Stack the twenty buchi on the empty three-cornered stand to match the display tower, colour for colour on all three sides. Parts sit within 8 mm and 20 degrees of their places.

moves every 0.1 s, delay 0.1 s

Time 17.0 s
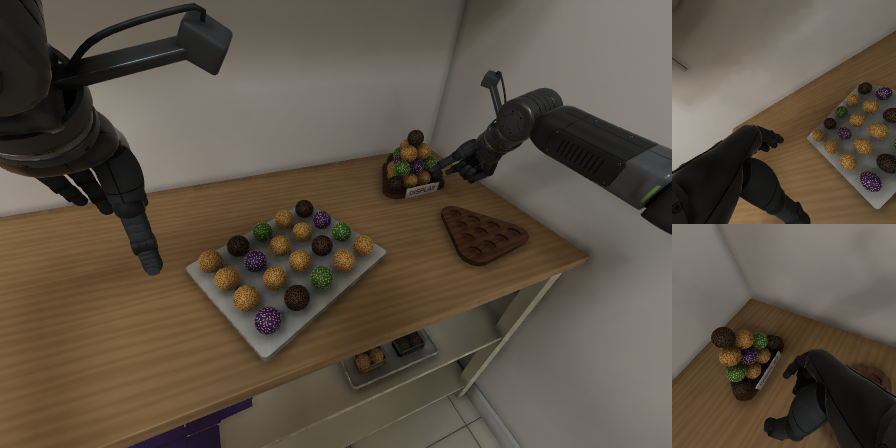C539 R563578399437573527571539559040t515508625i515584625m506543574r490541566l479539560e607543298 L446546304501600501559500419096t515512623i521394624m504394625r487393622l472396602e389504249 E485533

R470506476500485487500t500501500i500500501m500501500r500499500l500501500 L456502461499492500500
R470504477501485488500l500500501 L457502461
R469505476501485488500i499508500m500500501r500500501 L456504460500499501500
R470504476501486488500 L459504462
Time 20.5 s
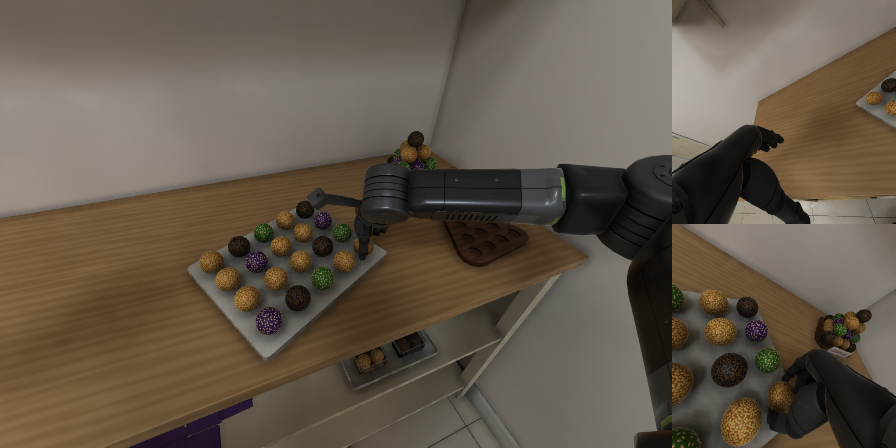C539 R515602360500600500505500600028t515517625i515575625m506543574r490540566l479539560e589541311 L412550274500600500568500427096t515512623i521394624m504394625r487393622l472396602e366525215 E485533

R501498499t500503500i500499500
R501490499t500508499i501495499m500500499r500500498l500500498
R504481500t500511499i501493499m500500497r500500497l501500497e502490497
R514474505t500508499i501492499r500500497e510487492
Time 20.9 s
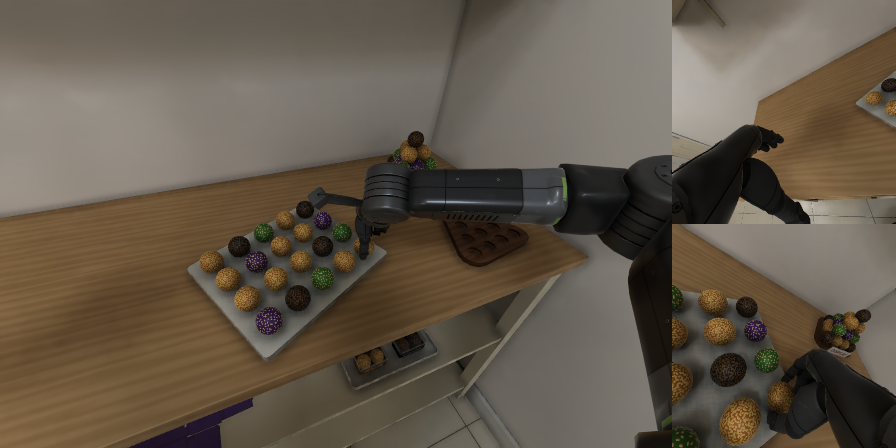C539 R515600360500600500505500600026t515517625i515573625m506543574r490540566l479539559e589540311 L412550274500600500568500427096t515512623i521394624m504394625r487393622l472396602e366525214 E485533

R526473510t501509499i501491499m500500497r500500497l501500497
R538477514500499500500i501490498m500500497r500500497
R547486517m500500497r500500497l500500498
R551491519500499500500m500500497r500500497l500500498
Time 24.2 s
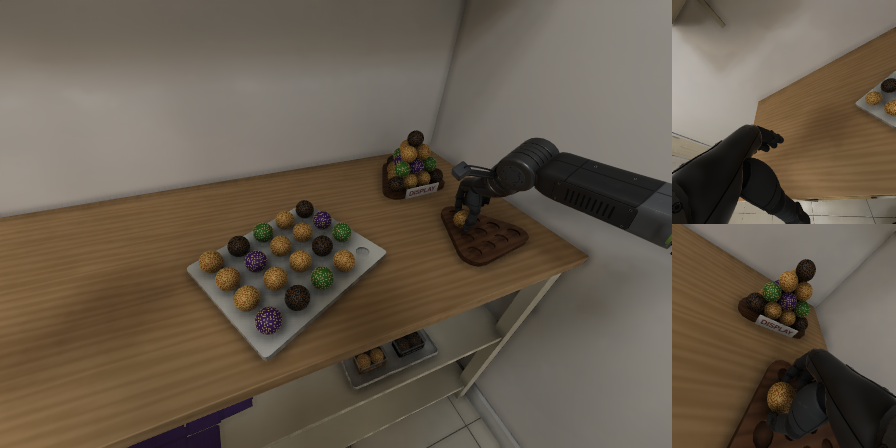C539 R577601385500600500501500600030t515515625i515574626m506545562r490543556l478542551e614547291 L412550274500600500568500427096t515512623i521394624m504394625r487393622l472396602e366525215 E485533

R497482498i500510500m500498507r500499504
R487476496t500496500m500498507r500498507l501498506
R474475492500499500500t500499500m500500506l501499503e495490505
R460480488m500500505r500501503e493488506
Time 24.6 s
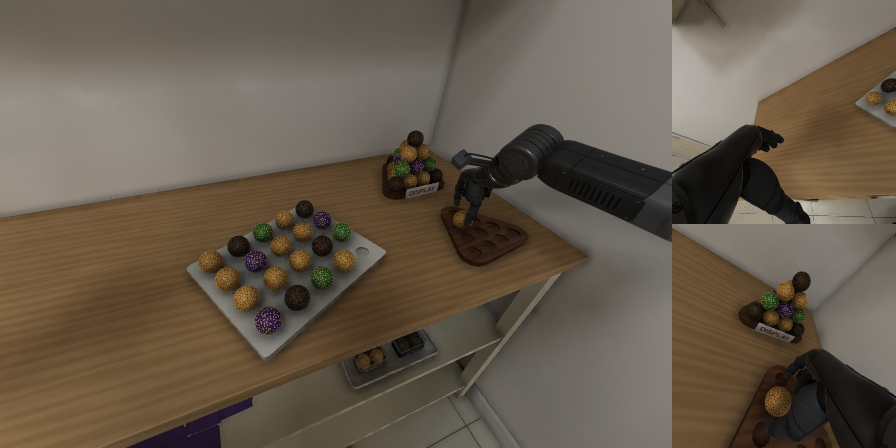C539 R574594384499600500501500600039t515509625i515584626m506543570r490541562l478540556e614545291 L412550274500600500568500427096t515512623i521394624m504394625r487393622l472396602e366525215 E485533

R452489485500499499500r500500502l500500502
R449495484m500500502r500500502
R447498483500499500500
R448499483r500499501l500500502e482493516
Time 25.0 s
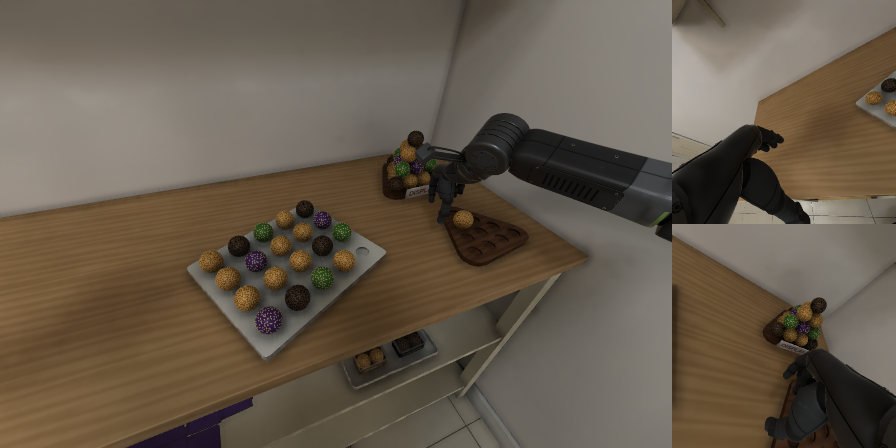C539 R554590378500600500500500600040t515509625i515585626m506543574r490541565l478539558e610542295 L412550274500600500568500427096t515512623i521394624m504394625r487393622l472396602e366525215 E485533

R447500483e479491517
R448499484500499500500e476491518
R448499483l501500500e471492520
R448499483e470493519
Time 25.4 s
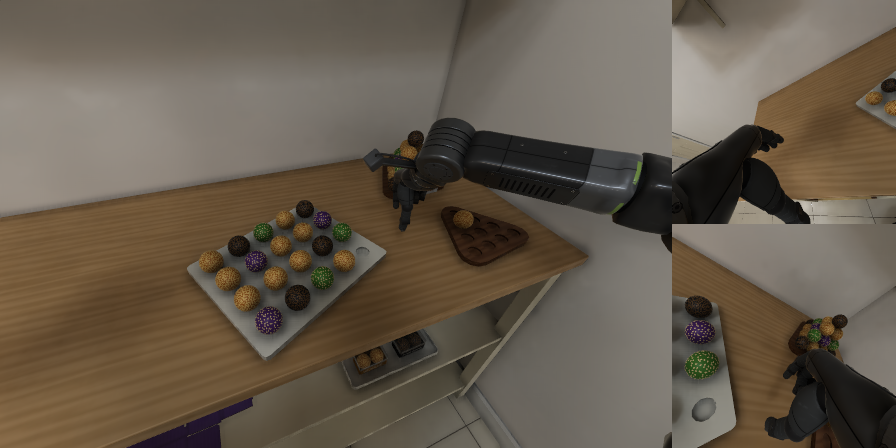C539 R532590372500600500499500600040t515509625i515585626m506543574r490540566l478539560e601538303 L412550274500600500568500427096t515512623i521394624m504394625r487393622l472396602e366525215 E485533

R448499483500499500500e467494519
R449499484e464493518
R450500484e462495517
R453499485500499501500e463494514
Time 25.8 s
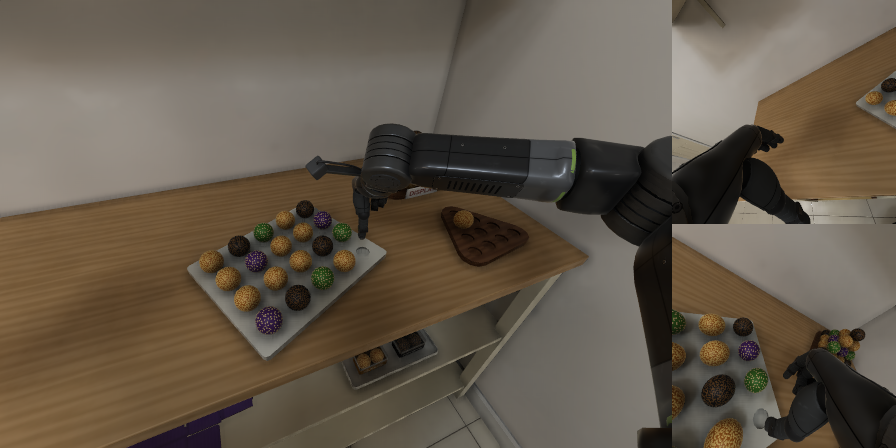C539 R510590365500600500498500600040t515509625i515585626m506543574r490540566l479539559e587535311 L412550274500600500568500427096t515512623i521394624m504394625r487393622l472396602e366525215 E485533

R459499486
R469500489500499500500
R479499492
R490499496
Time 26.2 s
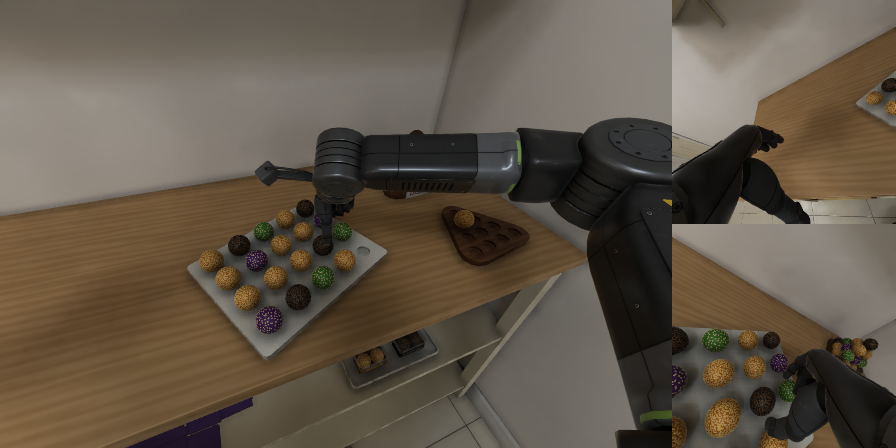C539 R495590360500600500497500600040t515509625i515585626m506543574r490540566l479539559e574533315 L412550274500600500568500427096t515512623i521394624m504394625r487393622l472396602e367525214 E485533

hold
hold
hold
hold
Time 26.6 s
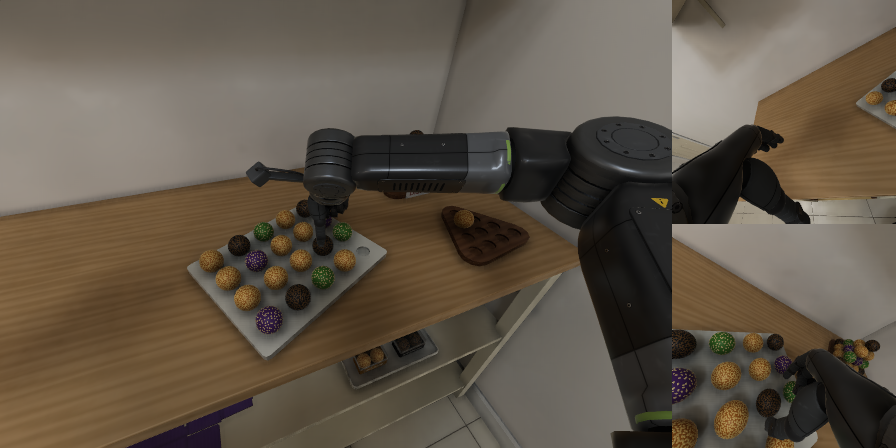C539 R493590359500600500497500600040t515509625i515585626m506543574r490540566l479539559e571533316 L412549274500600500568500427096t515512623i521394624m504394625r487393622l472396602e366525214 E485533

hold
R502499499
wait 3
R502513500t500504500i500496500
R502526500
R501528499t500504500i500495500
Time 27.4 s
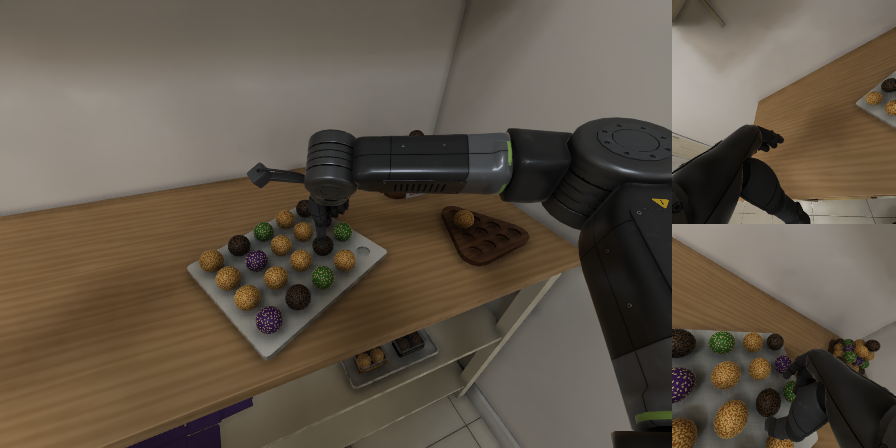C539 R493592360500600500497500600039t515510625i515584626m506543574r490540566l479539559e571535316 L412550274500600500568500427096t515512623i521394624m504394625r487393622l472396602e366525215 E485533

R501519500t500503500i500495500e497507502
R501510499t500503500i500495500
Rt500503500i500494500
Rt500504500i500494500
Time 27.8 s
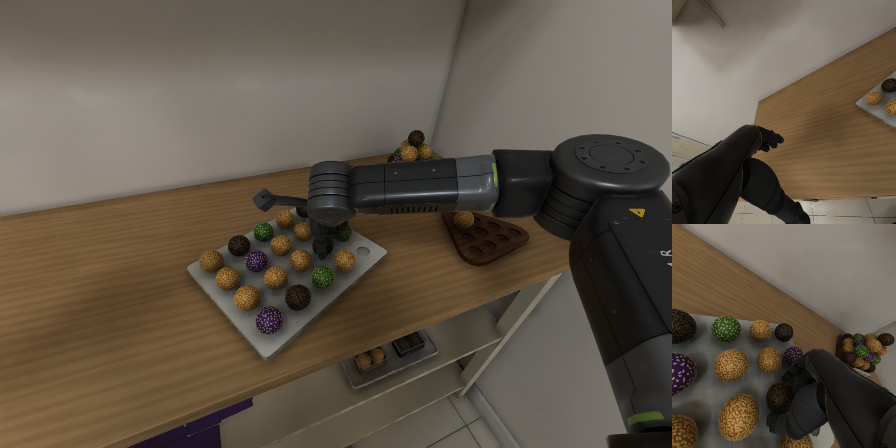C539 R493601360500600500497500600031t515514625i515577626m506543574r490540566l479539559e571538317 L412550274500600500568500427096t515512623i521394624m504394625r487393622l472396602e366525214 E485533

Rt500504500i500494500
R501498500t500501500i500498500
R501490500t501505499i501494499m500500499
R503480500500501500500t501509499i502491498m500500497r500500497l500500497
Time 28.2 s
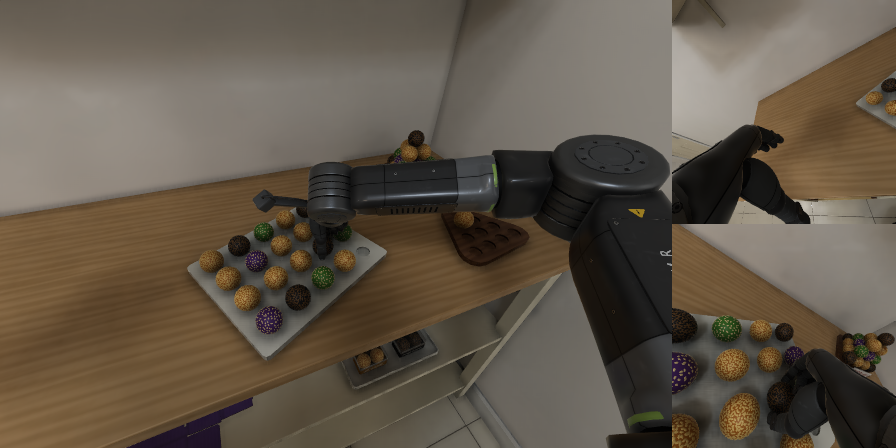C539 R493601360500600500497500600027t515516625i515573626m506543574r490540566l479539559e571539317 L412550274500600500568500427096t515512623i521394624m504394625r487393622l472396602e366525214 E485533

R510470503500505500500i501491498
R520466508500509500500t500510498i500491498m500500497r500500497
R534472515500513500500m500500497r500500497l501501498e517487492
R546482519500516500500t500510499m500500497l501501498e523493491
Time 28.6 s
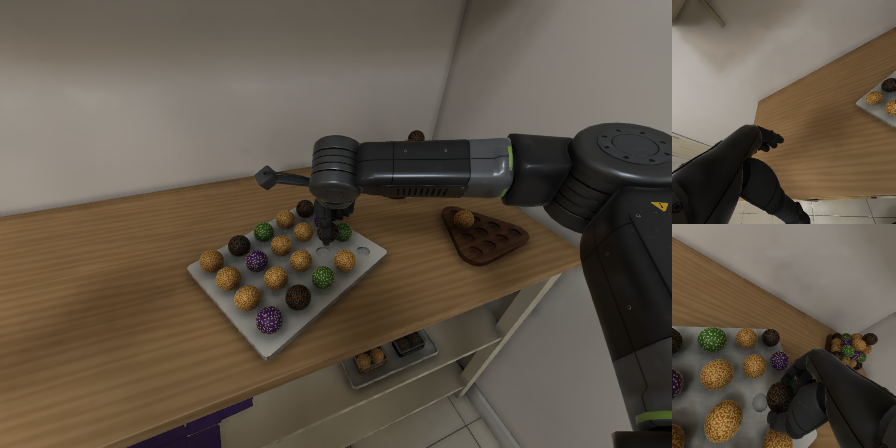C539 R497591361500600500504500600025t515517624i515571625m506543571r490540563l479539557e573534316 L412550274500600500568500427096t515512623i521394624m504394625r487393622l472396602e366525214 E485533

R553493522500518500500i501491499m500500497r500500497l500501498e524497491
R554498523500518500500
R554500523500518500500m500500497r500501497l500500498
R554501522500518500500
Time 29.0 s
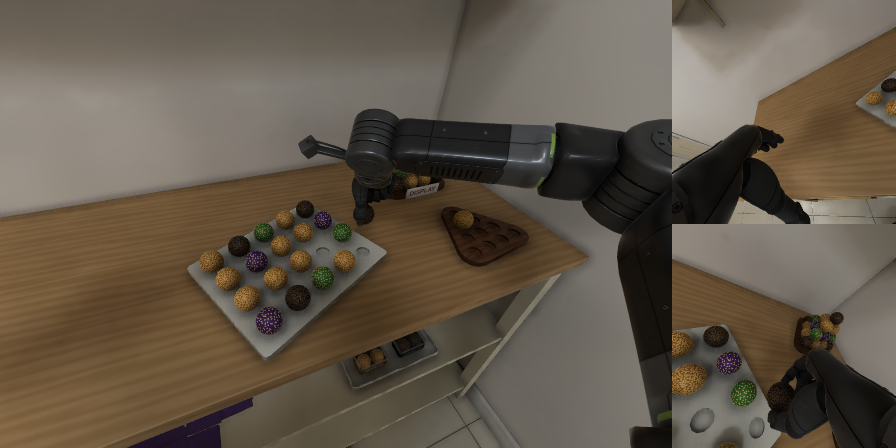C539 R517587370500600500528500596024t515518625i514572626m506543567r490540559l479541554e582533312 L412550274500600500568500427096t515512623i521394624m504394625r487393622l472396602e366525215 E485533

R553501522500518500500m500500497l500501498e515504494
R553500523500519500500e511502495
R553500523500519500500m500501498r499501499e509503496
R553501522500518499500e507504497
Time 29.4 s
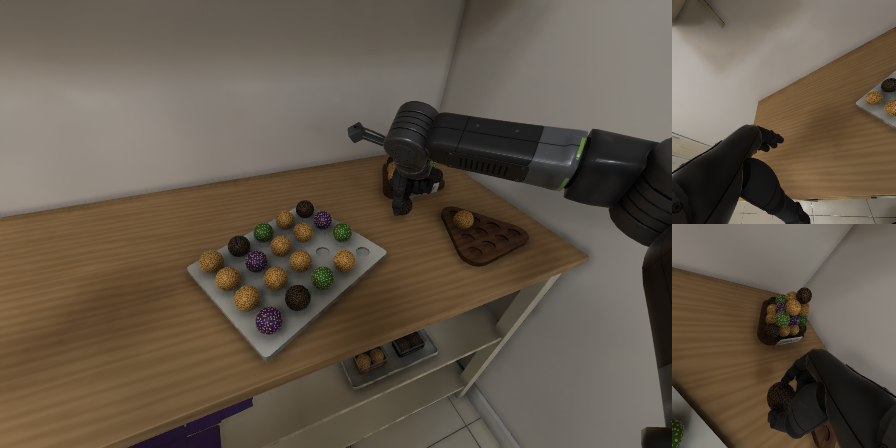C539 R539587380499600500552501585024t515518625i515572626m506543564r490541557l478541552e589535309 L412550274500600500568500427096t515512623i521394624m504394625r487393622l472396602e366525214 E485533

R553501522500518499500e504505499
R552500522501518500500m500501500r500502499l500500499e501505501
R552505522501518500500e497506504
R548510520501517499500
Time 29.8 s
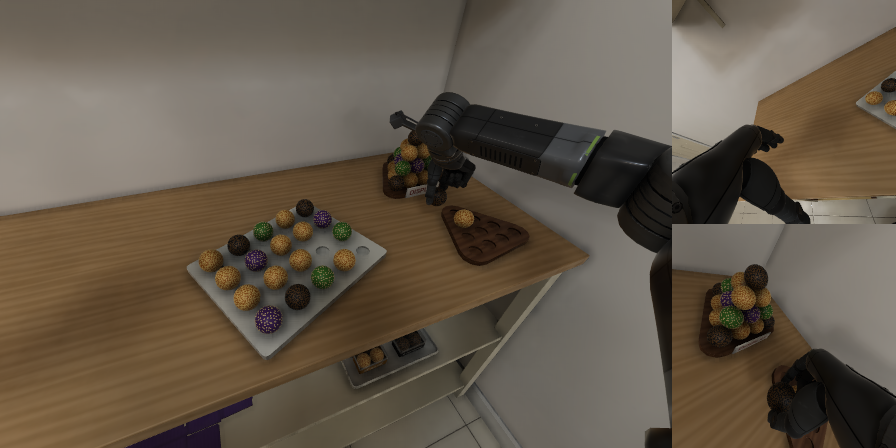C539 R562588390499600499573501568025t515518625i515572626m506545563r490542556l478542551e591537309 L412549274500600500568500427096t515512623i521394624m504394625r487393622l472396602e366525214 E485533

R536520515500515499500
R522524510500512500500
R510520504
R503513500501502499500
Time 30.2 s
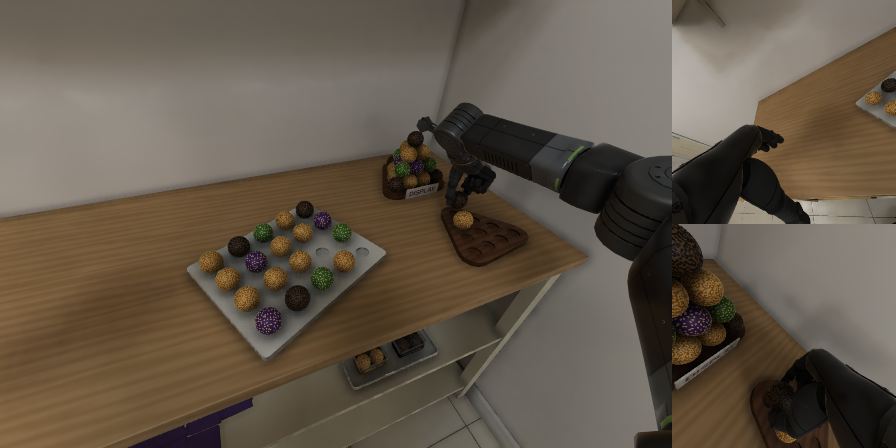C539 R578596397499600499586501551025t515518625i515572626m506545563r490543556l478542551e588542311 L412550274500600500568500427096t515512623i521394624m504394625r487393622l472396602e366525214 E485533

R500505499
hold
R500499499
hold
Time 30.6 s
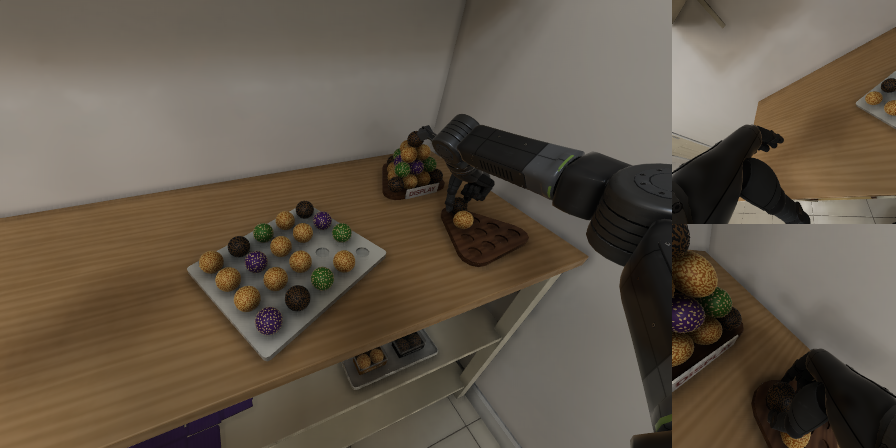C539 R579600397500600500587500549025t515518625i515572626m506545563r490543556l478542551e588544312 L412550274500600500568500427096t515512623i521394624m504394625r487393622l472396602e366525214 E485533

R500500499t500507499i501493499 L500499499
R500502498t500502500i500498500
R500504497t500499500i500501500
R500503497t500499500i500501500
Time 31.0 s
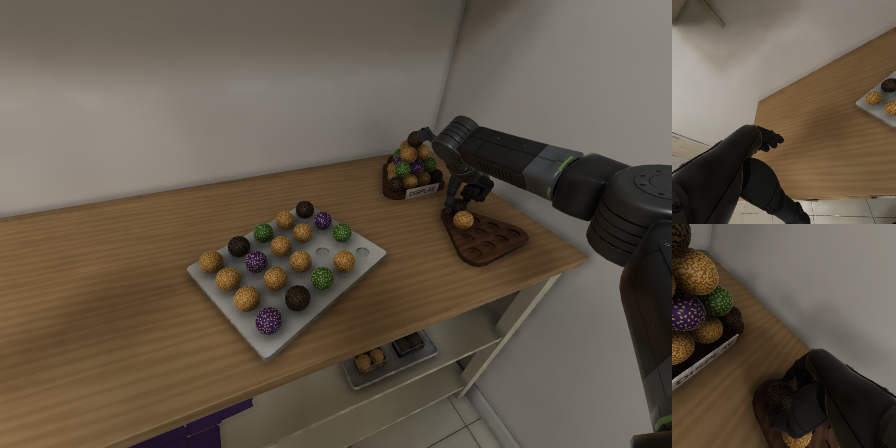C539 R578601397500600500587500549026t515517625i514572626m506545563r490543556l478542551e588544312 L412550274500600500568500427096t515512623i521394624m504394625r487393622l472396602e366525214 E485533

Rt500498500i500502500
Rt500498500i500502500
R500497499t500495500i500507500m500499502r500499501l500499501
R500490499t500491500i500510500m500499505r500499502
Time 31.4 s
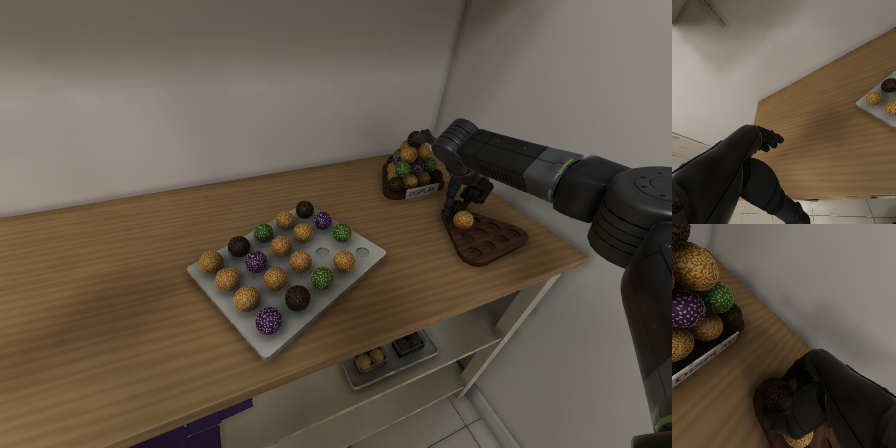C539 R579602397500600500587500549030t515515625i514575626m506545563r490543556l478542551e588544312 L412550274500600500568500427096t515512623i521394624m504394625r487393622l472396602e366525214 E485533

R498481498500499500500t500494500m500500506r500498506l501498505
R492471493500496500500t500498500m500500506r500499504l501499504e505485495
R484466488500491500500m500500506r500499507e509482492
R472472481500486500500m500499505l500500502e513484489
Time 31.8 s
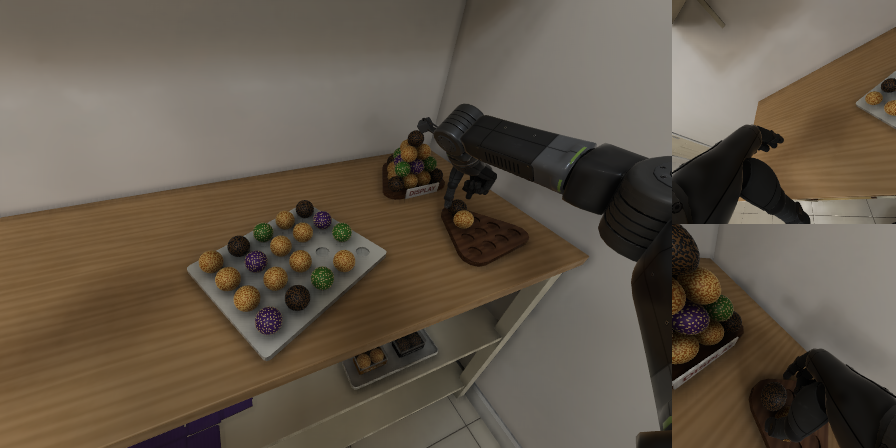C539 R576593395500600500585500553041t515509625i514584626m506544570r490541561l478540555e589541310 L412550274500600500568500427096t515512623i521394624m504394625r487393622l472396602e366525214 E485533

R461482474500483500500r500499503
R455494470500482500500r500500501l500500502
R454499470500482500500r500500501
R453502469500481501500l500500502e505496497
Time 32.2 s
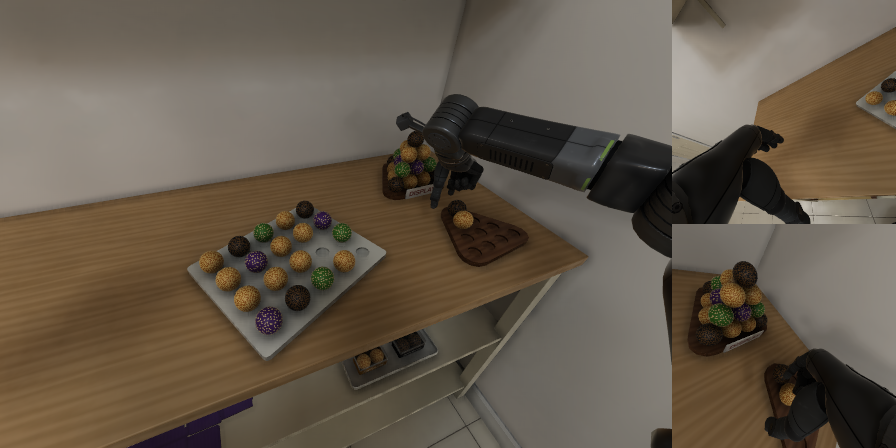C539 R560587385500600500570499572040t515509625i514585626m506543574r490540565l478540557e594536307 L412550274500600500568500427096t515512623i521394624m504394625r487393622l472396602e366525215 E485533

R453502469499481501500
R453502468499481500500l501500501
R453502468500481500500
R454502469500482501500e492497505
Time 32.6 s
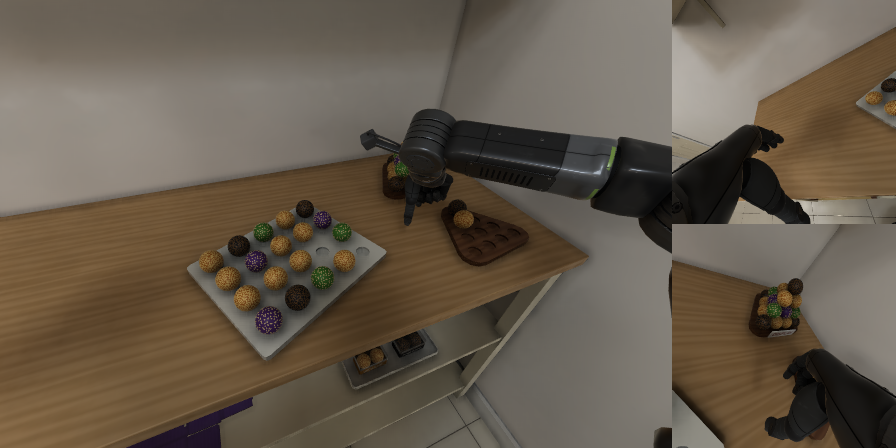C539 R540588372501600500547499588040t515509625i514585626m506543574r490540566l479539559e595535306 L412550274500600500568500427096t515512623i521394624m504394625r487393622l472396602e366525215 E485533

R454502470499482501500e489495505
R454502469499481500500e486495507
R454502469500481500500e485497508
R457502471500481501500e485498507
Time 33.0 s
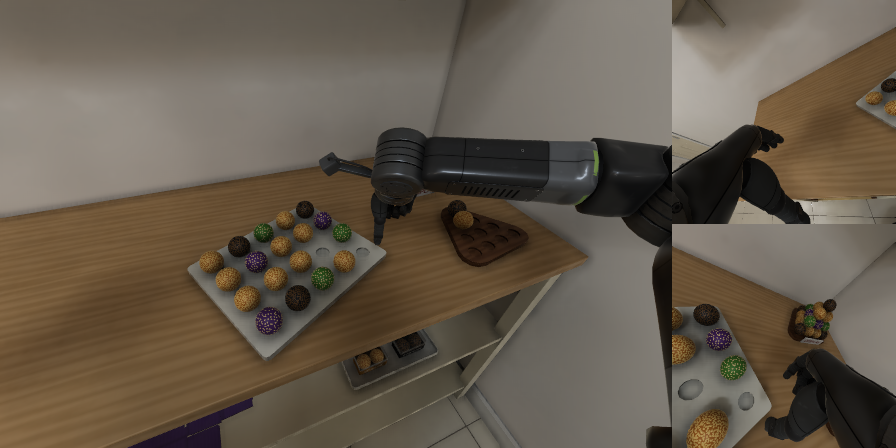C539 R520590359501600500522500598040t515509625i514585626m506543574r490540566l479540559e591534308 L412550274500600500568500427096t515512623i521394624m504394625r487393622l472396602e366525215 E485533

R463501475500482501500
R472500481499486500500
R481501487499491500500
R490500493
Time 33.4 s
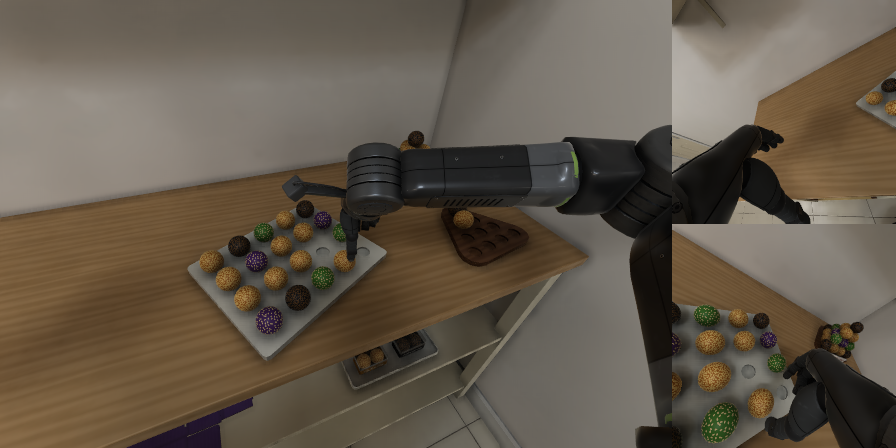C539 R506590350501600500499500600040t515509625i514585626m506543574r490540566l479540559e585533311 L412550274500600500568500427096t515512623i521394624m504394625r487393622l472396602e366525215 E485533

R498500497500498501500
R501499499
hold
R501501500t500501500
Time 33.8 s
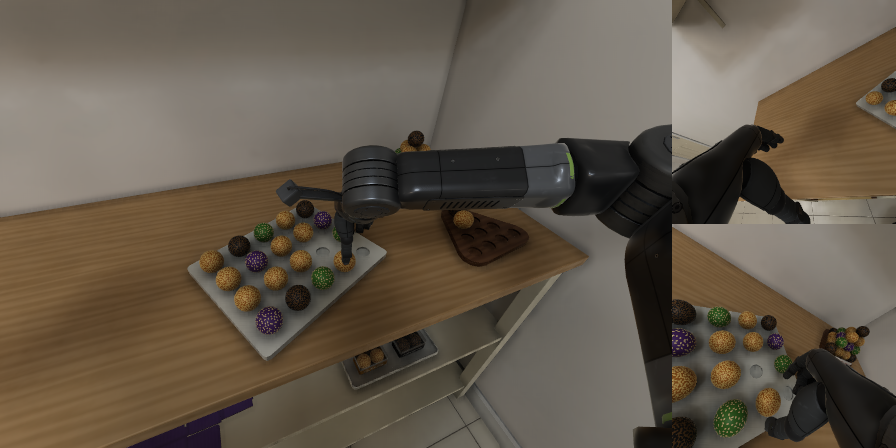C539 R504591349500600500496500600040t515509625i514585626m506543574r490540566l479540559e584533312 L412550274500600500568500427096t515512623i521394624m504394625r487393622l472396602e366525215 E485533

R501513500t500504500i501498500
R501524499
R501526499e498509503
R501520499t500503500i500497500e496508503
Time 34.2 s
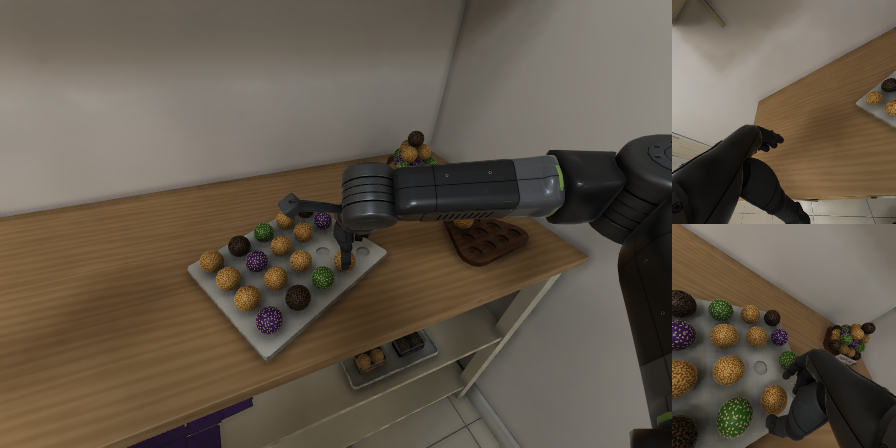C539 R504597349500600500496500600036t515512625i515583626m506543574r490540566l479540559e584536313 L412550274500600500568500427096t515512623i521394624m504394625r487393622l472396602e366525215 E485533

R501510500e499504501
Rt500503500i500496500
Rt500503500i500495500
R501501498t500504500i500494500
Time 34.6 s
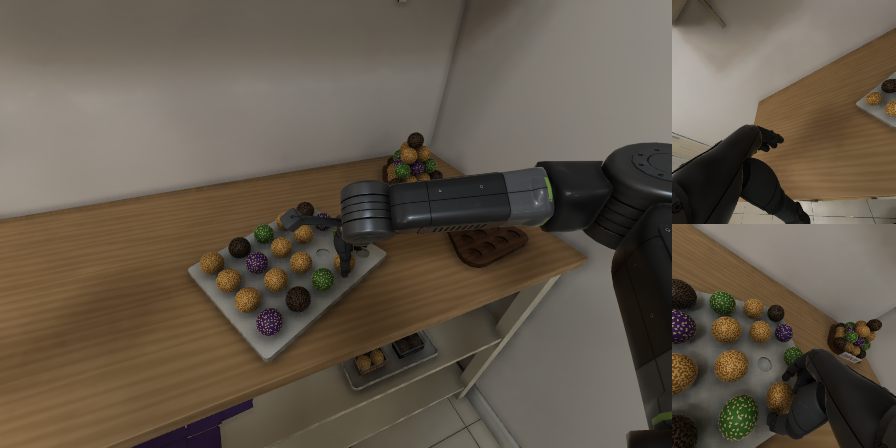C539 R504602350500600500497500600030t515516625i515578626m506543574r490540566l479540559e583539314 L412550275500600500568500427096t515512623i521394624m504394625r487393622l472396602e366526215 E485533

Rt500504500i500494500
Rt500504500i500493500
Rt500502499i500496499
Rt501506499i501493498m500500498r500500498l500500499
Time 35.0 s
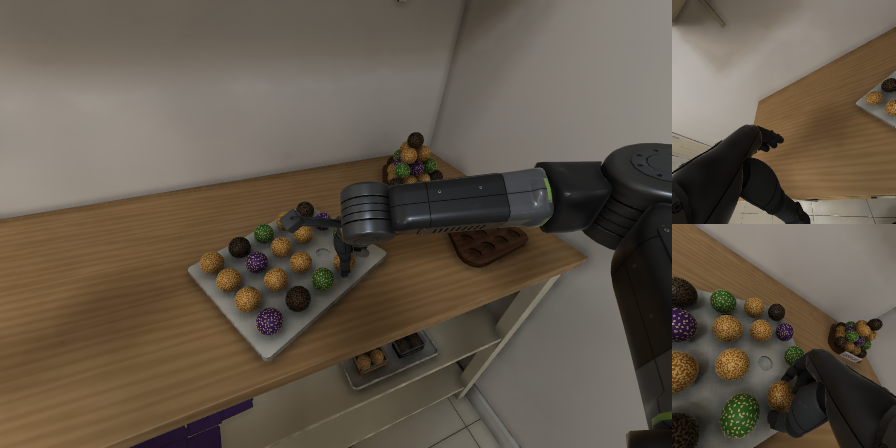C539 R504602349500600500496500600026t515517625i515574626m506543574r490540566l479540559e583539313 L412550274500600500568500427096t515512623i521394624m504394625r487393622l472396602e366525215 E485533

Rt501510498i501491498m500500497r500500497l500500497
Rm500500497r500500497
Rm500500497r500500497l501500498
Rm500500497r500500497l501501498
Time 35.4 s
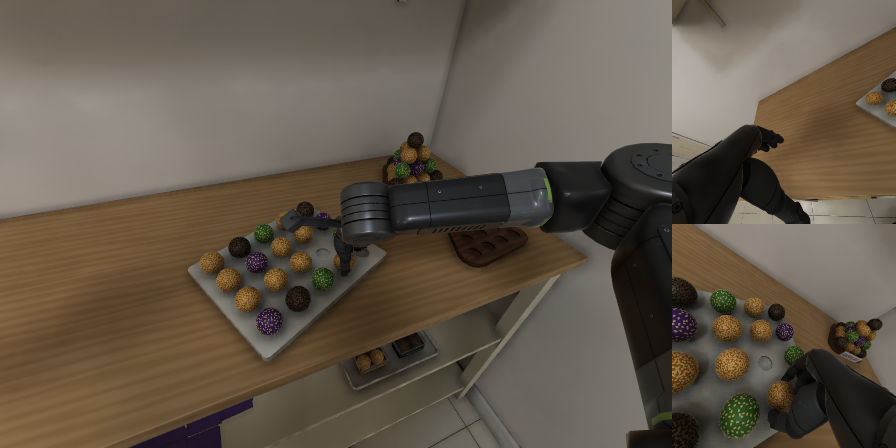C539 R504602349500600500497500600024t515519624i515573625m506543571r490540563l479540556e583539313 L412550274500600500568500427096t515512623i521394624m504394625r487393622l472396602e366525215 E485533

R501493500i501491499m500500497r500500497l501501498
R502484500
R511476504500501500500t500508499m500500497r500500497l500500498
R524472510
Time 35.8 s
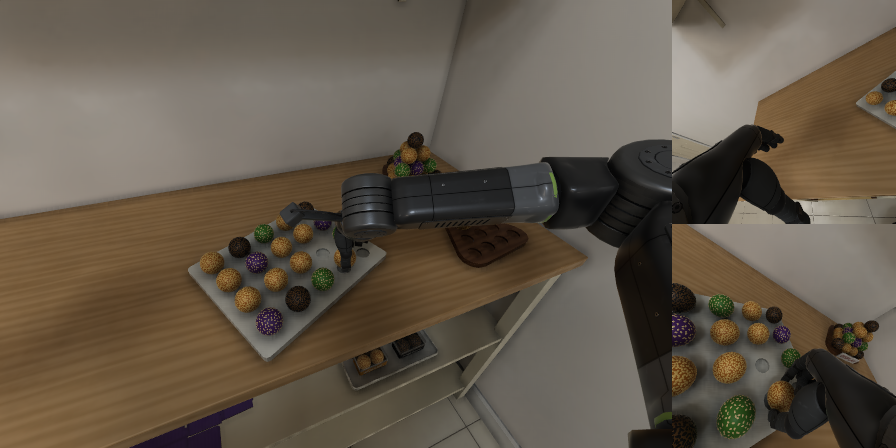C539 R505598350500600500496500600024t515519624i515572626m506544568r490540560l479541554e584538313 L412550274500600500568500427096t515512623i521394624m504394625r487393622l472396602e366525215 E485533

R537475517m500500497r500501497l500500498
R547483522
R552491525500501500500e536504479
R553494526m500501498r499501499l500501499e532506479
